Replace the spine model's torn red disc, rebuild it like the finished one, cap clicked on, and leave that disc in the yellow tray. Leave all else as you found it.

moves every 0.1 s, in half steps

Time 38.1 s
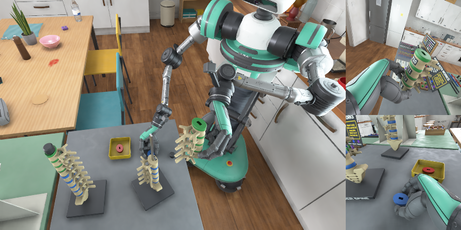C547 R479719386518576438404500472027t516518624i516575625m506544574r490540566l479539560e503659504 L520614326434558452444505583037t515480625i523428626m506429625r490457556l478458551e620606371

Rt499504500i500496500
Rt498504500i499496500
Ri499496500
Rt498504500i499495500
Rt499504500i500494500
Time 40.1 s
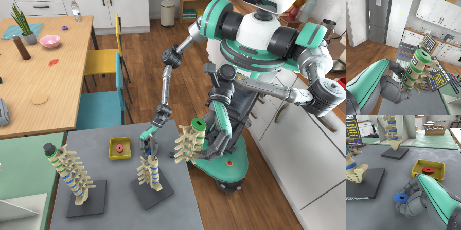C547 R480718386518576438404500472016t515525624i515568625m507544564r491541557l478541551e503659504 L520614325434558452444505583037t515480625i523428626m506429625r490457556l478458551e620606371

R500428494500498500500t500509498i501491498m500501498l500501499e471472508
R501400487501494502500t501505499i501494499m500501500r499502500e464462506
R501382481501490502500t501506499m500500501l500500501e461456501
R503374472500488500500t501508498i501492498e462454490
R501374466500488500500t500507499i501493499r500500501e465454481
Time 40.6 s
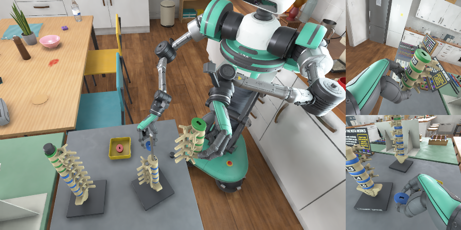C547 R480691381522576439406500466017t515524624i515568625m507545564r490543557l478542552e494650505 L520614325434558452444505583037t515480625i523428626m506429625r490457556l478458551e620606371

R502374462500488500500t500506499i501494499m500500501e471456473
R502374462500488500500l501499501e476456465
R503376460500486500500e478458460
R502376456500486500500m500499501r500500501e482458453
R501378454500488500500e487458446
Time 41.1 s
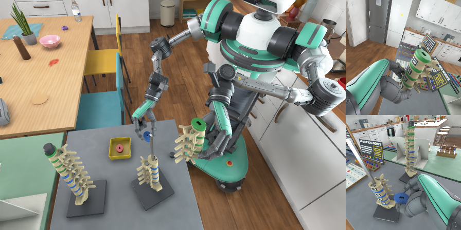C547 R480660371528577442410499456017t515524624i515569626m507544565r490542558l479541553e488639496 L520614325434558452444505583037t515480625i523428626m506429625r490457556l478458551e620606371

R503376451500488500500e491456440
R501380452501488502500e497452437
R502378449499488502500e501448431
R503384451498490501500e504446434
R502398456500490500500
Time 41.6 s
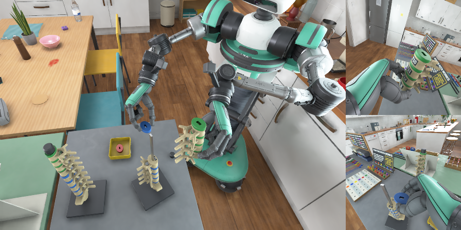C547 R481631358533577445415499447017t515524624i515569626m507544566r490542559l479541553e487627479 L520614325434558452444505583037t515480625i523428626m506429625r490457556l478458551e620606371

R501418466500492500500
R502442477
R501470487499498502500
R501488496
hold
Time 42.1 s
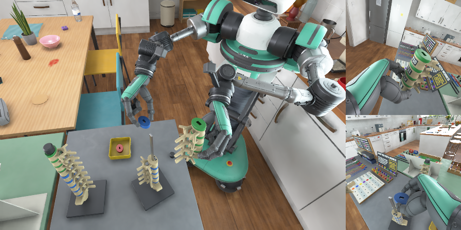C547 R481620354534577446417498444017t515524624i515569626m507544566r490542559l479541553e489620472 L520614325434558452444505583037t515480625i523428626m506429625r490457556l478458551e620606371

hold
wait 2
Lt503479495i499511497
R501500502
hold
Rt501506499
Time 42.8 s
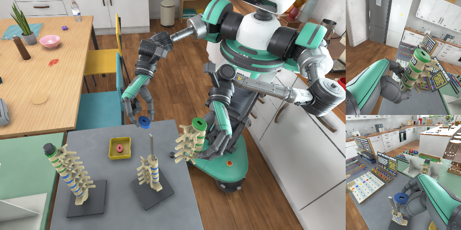C547 R481621354534577446417498444017t515524624i515569626m507544566r490542559l479541553e489620472 L520614325434558452444505583037t515480625i524428625m506429625r490457556l478458551e620606371

hold
hold
R508500491501502498500
R517500479
R526500461499504498500
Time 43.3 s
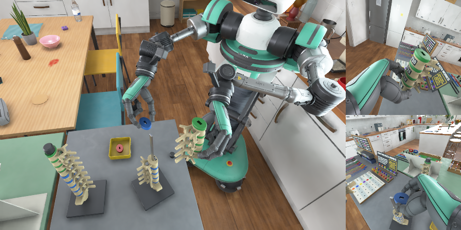C547 R483621352535577446416499445017t516524624i515569626m507544566r490542559l479541553e490620470 L520614326434558452444505583037t515480625i524428625m506429625r490457556l478458551e620606371

R529502454499504498500
R525506464
R513510482500502500500
hold
hold
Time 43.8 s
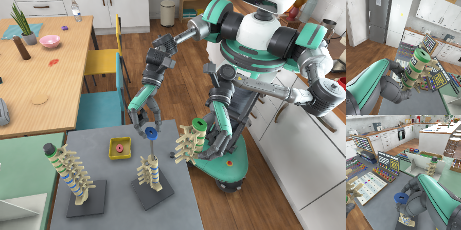C547 R487623345534577445415500447017t516524624i515569626m507544566r490542559l479541553e494619464 L520614325434558452444504583037t515480625i524428625m506429625r490457556l478458551e620606371

R501500502
hold
hold
hold
R500504500
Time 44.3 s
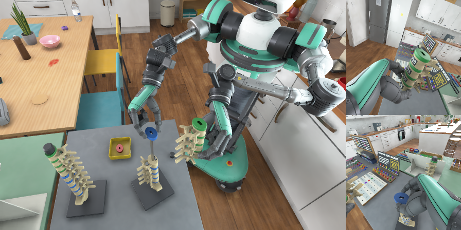C547 R487623345534576445415500447017t516524624i515569626m507544566r490542559l479541553e494619464 L520614325434558452444504583037t515480625i524428625m506429625r490457556l478458551e620606371

R500508500
R502510499
R502506499
R501506502
R501504502
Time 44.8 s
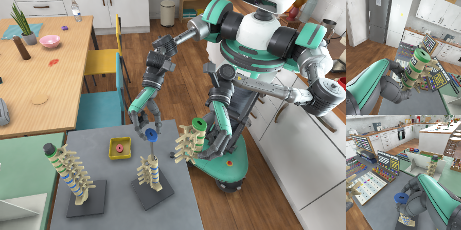C547 R487625345534576445415500447017t516524624i515569626m507544566r490542559l479541553e494621464 L520614325434558452444505583037t515480625i524428625m506429625r490457556l478458551e620606371

hold
hold
R500512500
R500528500
R501552502
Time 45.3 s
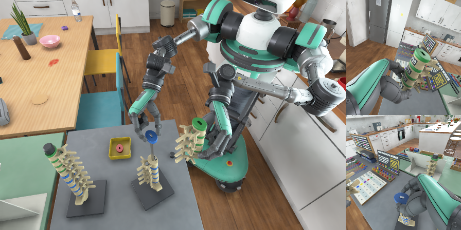C547 R487628345534577445415500447017t516524624i515569626m507544566r490542559l479541553e494622464 L520614325434558452444505583037t515480625i524428625m506429625r490457556l478458551e620606371

R501568502e500530515
R500582500e501532516
R500584500e502532514
R502584499
R500580500
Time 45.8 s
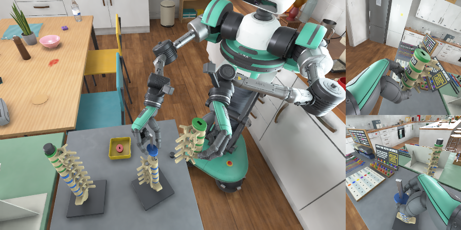C547 R487645345534576445415500447017t516524624i515569626m507544566r490542559l479541553e495630468 L520614325434558452444505583037t515480625i524428625m506429625r490457556l478458551e620606371

R500566500
R502550501
R502530501
R502520501
hold
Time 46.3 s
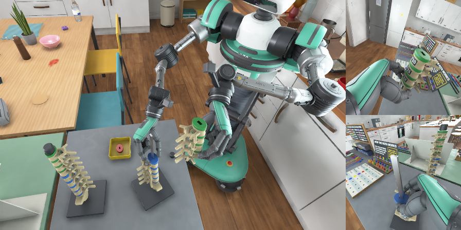C547 R487659345534576445415500447017t516524624i515569626m507544566r490542559l479541553e496635469 L520614325434558452444505583037t515480625i524428625m506429625r490457556l478458551e620606371

R500502500
hold
hold
R500498500t501505499i500496499
R500496500t500502500i500499500
Rt500499500i500501500 L492500502
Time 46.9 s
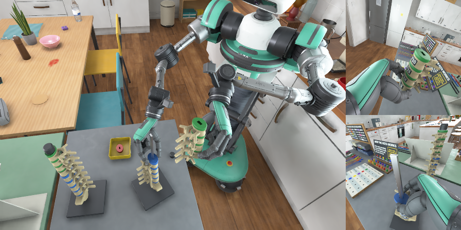C547 R487659345534577445415500447018t516524625i515570626m507544566r490542559l479541553e496635469 L520614325434558452444505583037t515480625i524428625m506429625r490457556l478458551e620606371

Rt500498500i500501500 L481502507
Rt500498500i500502500 L463504515
R499496502t500498500i500502500 L447506519
R494494510t500495500i500506500m500500501r500500501l500500501 L436508522502502499500e439494526
R488490522m500500505r500498503l500498503 L430510524e436492531
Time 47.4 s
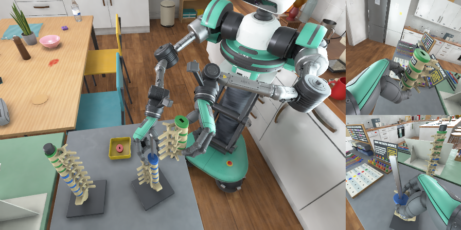C547 R486658346534576445415500447025t516519625i515575626m507544566r490542559l478541553e496635470 L508616329434559454445504583037t515480625i524428625m506429625r490457556l478458551e610606374

R477484542m500500506r500499504l501498503 L432506525e435494535
R471484560t499498500m500500506r500499504l501498503 L438508524501500502500e441498535
R486494568r500499504l500500502 L455502519
R508518573502498499500m500500502l500500502 L472502512
R530544575502498501500r500500502e484518575 L489498505
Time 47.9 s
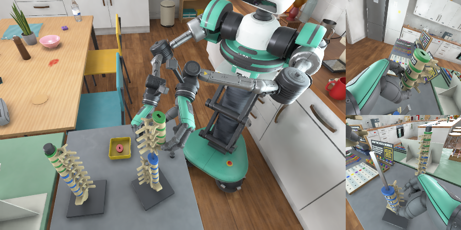C547 R484659361534577446415500447028t515517625i515577626m507544573r490540565l478539558e490637483 L496618333434559454445503583037t515480625i524428625m506429625r490457556l478458551e598605382

R540566576504498501500l501500502
R546584574504496501500m500500501
R542594569504496501500
R539600564
R535604559502498501500
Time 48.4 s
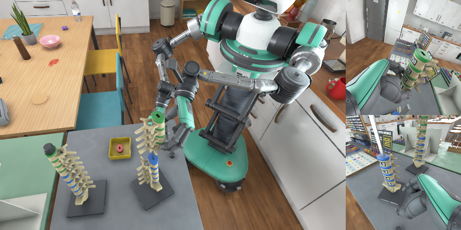C547 R494681379534579448416500445028t515517625i515577626m507543574r490540566l479539559e490644501 L496618334434559454445503583037t515480625i524428625m506429625r490457556l478458551e597605382

R532606555503498503500e513524546
R531606549505496503500
R525596545
R521584538502498501500
R516558527
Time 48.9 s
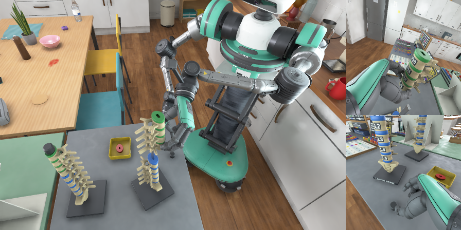C547 R501705390534581451418500443028t515517625i515577626m507543574r490540566l479539559e495650511 L496618333434559454445503583037t515480625i524428625m506429625r490457556l478458551e597605382

R511536516
R506516507
Lt501479495m500508498
hold
hold
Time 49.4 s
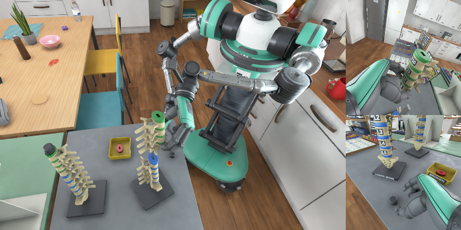C547 R502708391533581451418500443028t515517625i515577626m507543574r490540566l479539559e496652512 L496618333434559454445503583037t514480624i524428625m506429625r490457556l478458551e597605382

R503504495t500501500i500498500 L497500505
R507514490t500505499i500494499m500500499 L493500512
R513526480t500503500i500497500m499500500 L488500522
R518536474502502499500t500503500i500497500 L483500530
R516536475t501507499i501493499m500500499r500500498l500501499 L478500533
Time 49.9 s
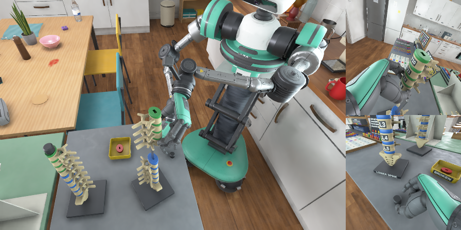C547 R505714387533581452417501444022t515521624i515573626m506543574r490540566l479539559e499656508 L493618338434559454445503583037t514480624i524428625m506428625r490457556l478458551e595605384

R512530482t500501500i500498500m501500500r500499500l500501500 L478500533
R506522492i500501500m500500501r500500501 L480500533
R505516496m500500501r500500501l500500501 L483504530e489490513
R502510499 L490508517e496486507
L496508507e497488503
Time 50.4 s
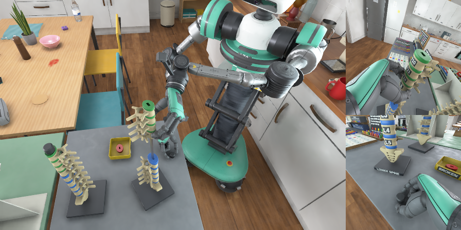C547 R506719385533581452417501444021t515521624i515572625m506543574r490540566l479539560e502659505 L489620344434559454445503583037t514480624i524428625m506428625r490457556l478458551e591604388

hold
L501500502500502500500t503479495i499510498m500509497
hold
hold
Ri499500500 L500500500
hold
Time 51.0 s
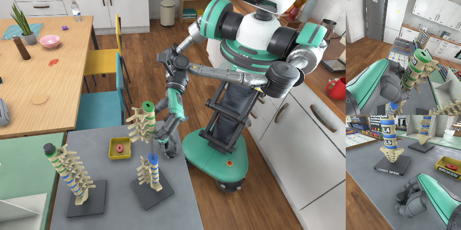C547 R506719385533581452417501444021t515521624i515572625m506543574r490540566l479539560e502659505 L489620344433559454445503584037t515480625i524428625m506429625r490457556l478458551e591603388

Rt499500500 L500502500502500501500
L500504500
Ri500501500 L502508499
L502508499
L500508500
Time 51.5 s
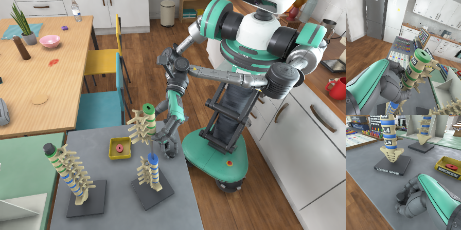C547 R506719385533581452417501444021t515522624i515572625m506543574r490540566l479539560e502659505 L489622344433559455445502584037t515480625i524428625m506429625r490457556l478458551e591604387

Rt499499500 L500506500
L501506502
Rt498499500
hold
hold
Rt499502500i500498500 L500506500
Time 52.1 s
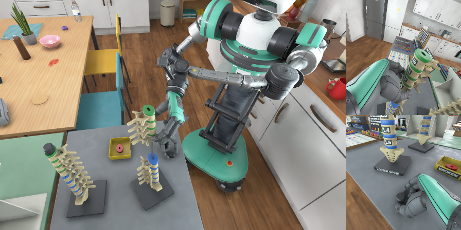C547 R506719385533581452417501444021t515521624i515572625m506543574r490540566l479539560e502659505 L489623344433559455445502584037t515480625i524428625m506429625r490457556l478458551e591605387

Rt500504500i500496500 L500516500
Ri500495500 L500526500
Rt500504500i500495500 L501532502
Rt499504500i499495500 L501534502
Rt499504500i500495500 L501536502
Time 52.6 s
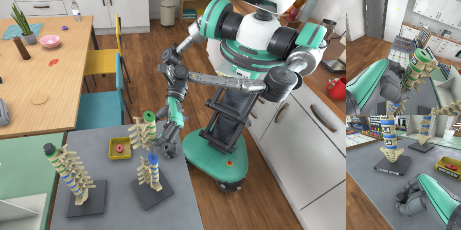C547 R506719385533581452417500444014t516526624i515567626m506543574r490540566l479539560e502659505 L489630344433559455445502584037t515480624i524428625m506428625r490457556l478458551e591608387

Rt499504500i500495500 L500536500
Rt500504500i501494500 L498536501e499510502
Rt500504499i501495499 L499536502
Rt500511497i501489496m500500497r500500497l500500498 L501534502t503480495m500508498
Rt501518494i502483493l501500497 L501538502502500499500
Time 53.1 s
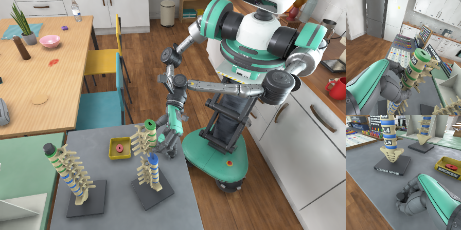C547 R506719385533581452417500444010t516528624i516564626m506543574r490540565l478539559e502659505 L489639344433559455445502584037t516480624i524428625m506428625r490457556l478458551e591612388

Rt501519494i502483494m500500497r500500497 L498536501
Rt501519494i503482494m500500497r500500497l501501497 L498536501
Rm500500497r500500497 L500534500
Rt500516495i502485495m500500497r500500497l500500498 L501536502
Rt500510498i502490498m500500497r500500497l500500498 L501534502
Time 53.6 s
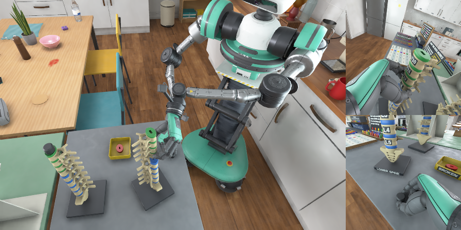C547 R506719385533581452417501444009t516529624i515563625m507544569r490540561l479540555e502659505 L489648344433559455445501584037t516480624i524427625m506428625r490457556l478458551e591617389

Rt500509498i501491498m500500497l500500498 L501530502
R500500500t500511497i502489497m500500497r500501497l500501498 L501526502
Rt501513496i502487496m500500497l500501498 L498520501t501481496
Rt500515495i502485495 L498516501
Rt501513496i502487496m500501498r500501499l500501499
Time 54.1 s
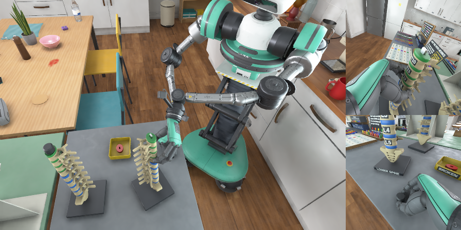C547 R506719385533581452417501444009t516529624i515563625m507544564r490541557l478541552e502659505 L489655344433559455445502584037t516480624i524427625m507428625r490457556l478458551e591620390

Rt500508498i501492498l500501499
Rr499502499
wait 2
R500488500
R496472501e486486502
R485444500e473472508
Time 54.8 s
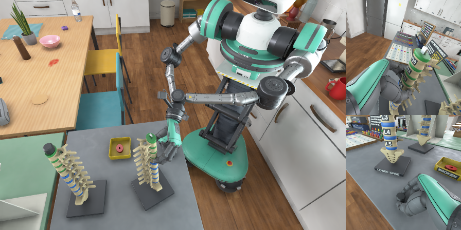C547 R506716385533581452417500444010t515529624i515564626m507545563r490543556l478542551e501658505 L489655344433559455445502584037t516480624i524427625m507428625r490457556l478458551e591620390

R470424504500498500500e464460512
R448408508e455448517
R432402511500496500500t501510498i501491497e450438521
R424398511500494500500e452434522
R422396510498494501500t501509498i501492498e458432520
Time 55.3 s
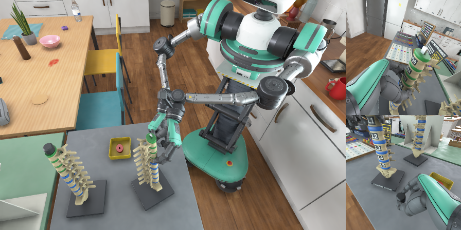C547 R495697387534581452418500443010t515529624i515563625m507545563r490543556l478542551e491645509 L489655344433559455445502584037t516480624i524427625m507428625r490457556l478458551e591620390

R423396507498494501500
R426394504500494500500t501508498
R431392499500494500500
R436388493500496500500
R442388487500496500500
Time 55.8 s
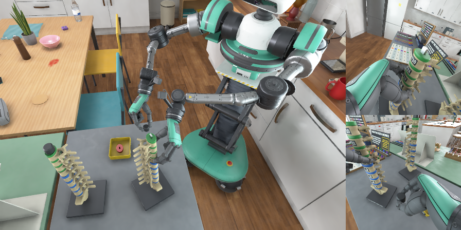C547 R475668388536581453421499438010t515529624i515564626m507545563r490543556l478542551e484631511 L489655344433559455445502584037t516480624i524427625m507428625r490457556l478458551e591620390

R448386477500496500500
R459386466500494500500
R472386454500494500500
R495394437499494502500e498468420
R514402423499496502500e503462410
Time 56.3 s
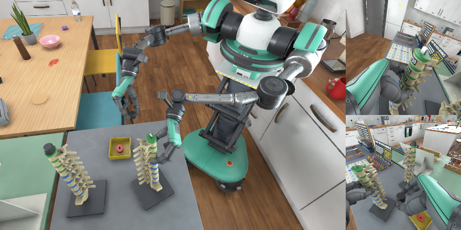C547 R466639378538581455424499435010t515529624i515564626m507545563r490543556l478542551e482623497 L489655344433559455445502584037t516480624i524427625m507428625r490457556l478458551e591620390

R536418413499496502500
R549432409500496500500
R553446414500496500500t501510498i502489497
R545452425t501508498i502491497
R533468447498498501500t501510498i502489497
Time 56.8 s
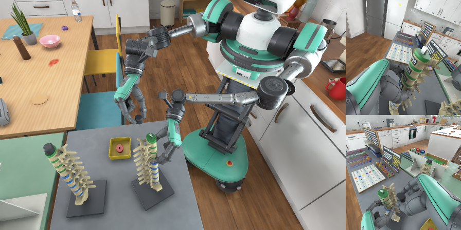C547 R477623357539581456427499432010t516529624i516564625m507545563r490543556l478542551e487615474 L489655344433559455445502584037t516480624i524427625m507428625r490457556l478458551e591620390

R520480467t501508498i501491498
R508492485t501509498
hold
Rt500508498
hold
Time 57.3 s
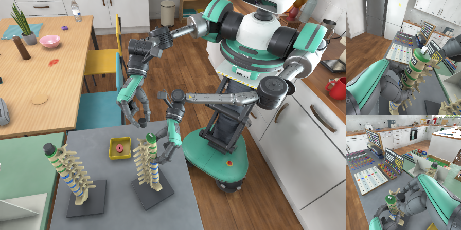C547 R480620352539581456427498431010t516529624i515564626m507545563r490543556l478542551e489613470 L489655344433559455445502584037t516480624i524427625m507428625r490457556l478458551e591620390

hold
hold
R508500491
R517500481
R531500468502502499500
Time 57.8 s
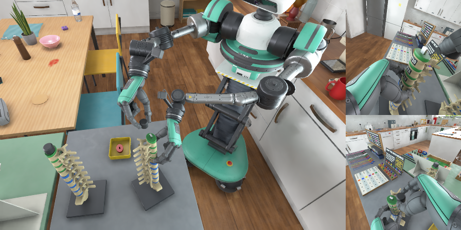C547 R481620351539581456427498431010t515529624i515564626m507545563r490543556l478542551e490613468 L489655344433559455445502584037t516480624i524427625m507428625r490457556l478458551e591620390

R533502464
R527508471
R512512484
R503510495500502500500
hold
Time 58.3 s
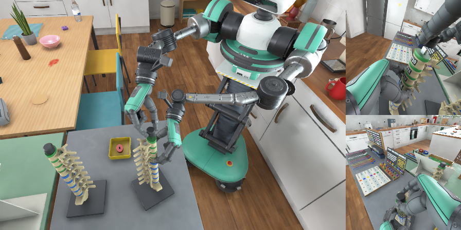C547 R486622345539581456426499432010t515529624i515564626m507545563r490543556l478542551e493613463 L489655344433559455445502584037t516480624i524427625m507428625r490457556l478458551e591620390

hold
hold
R501502502
R501506502
R499508502
R498508501 Lt500481496m499509497
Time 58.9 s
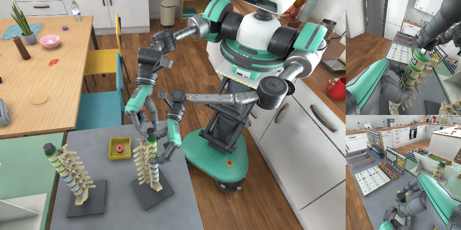C547 R486623345539581456426499433010t515529624i515564626m507545563r490543556l478542551e493614463 L489655344433559455445502584037t516480624i524427625m507428625r490457556l478458551e591620390

R500508500
R500508500
R500508500
R498506501
R500504500e497494503
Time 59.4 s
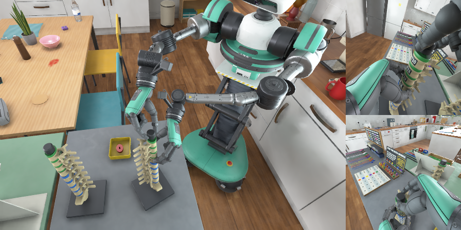C547 R486625345539581456426499433010t515529624i515564626m507545563r490543556l478542551e493615464 L489655344433559455445502584037t516480624i524427625m507428625r490457556l478458551e591620390

hold
hold
hold
Rt502511497i502489496
R500504500t503518495i503482494m500500501r500500501l501499501
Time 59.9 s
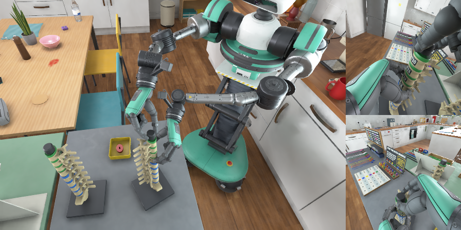C547 R486625345539581456426499433010t515529624i515564626m507545563r490543556l478542551e493614464 L489655344433559455445502584037t516480624i524427625m507428625r490457556l478458551e591620390

R500510500t503523492i504478491
R501512502
R499514502t502525491i504475490m500500499r500501499
R500518500t502529489i504470487l500501499
R499520498t503533486i501465483
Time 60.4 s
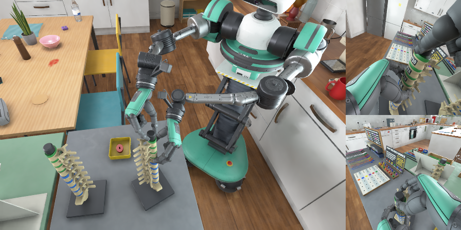C547 R486627346538581456426499433008t518530624i525563626m507545563r490543556l478541552e492615465 L489655344433559455445502584037t516479624i524427625m507428625r490457556l478458551e591620390

R503522497t502538482i499462479
R499530498t504541479i506458476
R500534500t504544475i509455472
R499538498t504544475
R499542498
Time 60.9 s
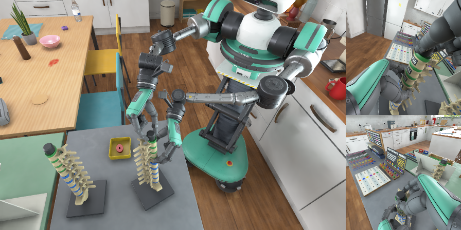C547 R487627346538580454426497433007t519533623i516565625m507545563r490543556l478542551e492616465 L490655344433559455445502584037t516479624i524427626m506428625r490457556l478458551e591620390

R497546497
R496502495504500499500 L497502497
hold
hold
hold
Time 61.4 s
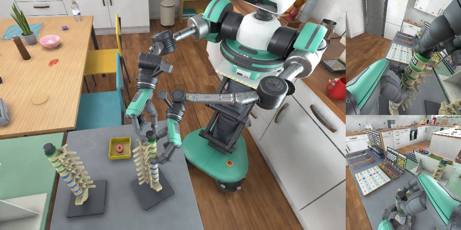C547 R487627345539580455426497432006t518534623i515566625m507545563r490543556l478542551e492616465 L489655344433559455445502584037t516479624i524427626m507428625r490457556l478458551e591620390

hold
hold
R498502499504500499500
R498500501
R498498501
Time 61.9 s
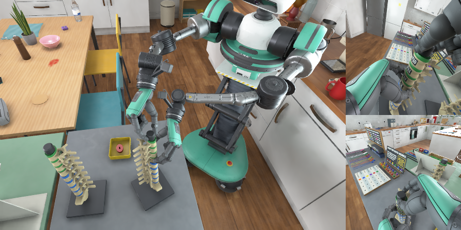C547 R487627345539581456426499432006t518534623i515566625m507545563r490543556l478542551e493615465 L489655344433559455445502584037t516479624i524427626m506428625r490457556l478458551e591620390

L499502498
R498498499
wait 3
R500500500t502523491i504473491 Lt500491498i500506499m500505499
R500502500t501500500i500499500 L499498498t500499500i500501500m500501500
Rt500499500i500501500 Lt500501500i500499500m500499500
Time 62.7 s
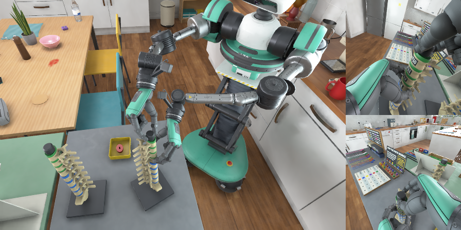C547 R486627345539581456426498432008t517532623i515566626m507545562r490543556l478542551e493615465 L489655344433559455445502584039t516481625i524427626m507428625r490457556l478458551e591620390

Rt500499499i500502499 Lt500501500i500498500m500498500
Rt500499499i500502499 Lt500501500i500498500m500498500
R500502500t500499500i500502500 Lt500502500i500497500m500497500
Rt499489501i500509501m500499504r500498503l500498503 Lt500508500i500492500m500492500r500502504l500501503
Rt498488501m500498507r500499503l500499503 L502500501t500508500m500492500r500501503
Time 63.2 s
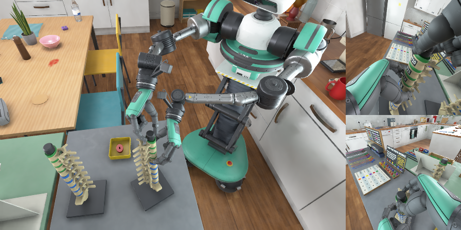C547 R486627345539581456426499432015t517528623i515572625m507544563r490543557l478542551e493615464 L489655344433559455445501584048t515485625i524422626m507423625r490457557l478458551e591620390

R497492505i500505500m500498507r500498506l501498505 L513500509r500502507l501502506
R493482510i500499500m500500506r500500504l500499503 L528502517t500502500l500501503
R485466519m499501505r500500503l500500503 L551502527m500499500r500500504l500500503
R475456530r500500502l500500503 L574504535r500500502l500500502
R461452546r500500502l501500502 L590502531r500500502e581532454
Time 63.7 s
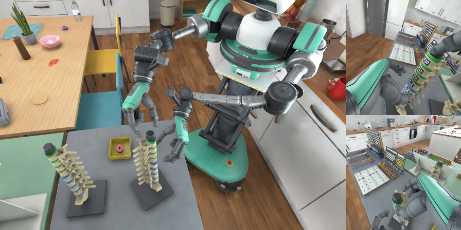C547 R483622349539581456426499432026t515518624i515575626m506543573r490541563l478540557e491613467 L498655349433559455445502584058t515490625i524417626m507417625r490459564l478460557e599622383

R452456557r500500502 L593502521e583544464
R450462558r500500502l501500501 L574500510l501500501e568536475
R458468549 L547500503r500500501
R469478536r500499501l500499501 L521498500
R479486522r500499501 Ll500501501
